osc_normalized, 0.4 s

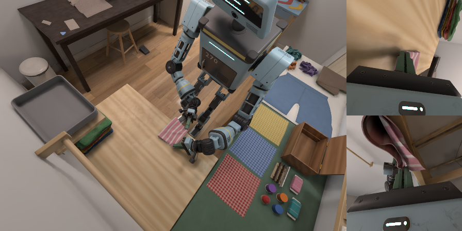R 430 118 775, 90 44 0, -10 20 -98, 3. L 578 152 787, 41 -66 -63, 8 -66 74, 3. Base. Camera 879 252 1709, -42 -24 -87, -70 70 14

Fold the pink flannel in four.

[0.000, 0.001, 0.025, 0.000, 0.000, 0.000, 0.61, -0.004, -0.018, 0.018, 0.000, -0.001, -0.013, 0.72, 0.000, 0.000, 0.000]
